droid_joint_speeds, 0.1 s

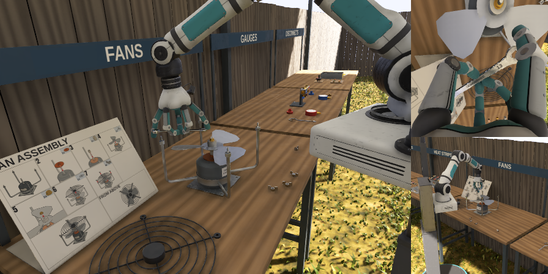R joints -40 38 83 -1 63 -108, 516 385 231, -5 -6 -100, -86 51 1, 11, tips 0 -14 132, 89 -29 145, 7 11 132, -8 11 132, -89 -29 145. Torso joints 791. Base. Camera -226 779 526, 78 -51 -35, -57 -82 -6

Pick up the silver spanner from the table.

[0.28, 0.26, -0.28, -0.05, 0.07, 0.09, 1.00, 0.000, 0.000, 0.000, 0.000, 0.000, 0.000, 0.000, 0.000, 0.000, 0.000, 0.000, 0.000, 0.000, 0.000, 0.000, -0.001, 0.000, 0.000, 0.00]
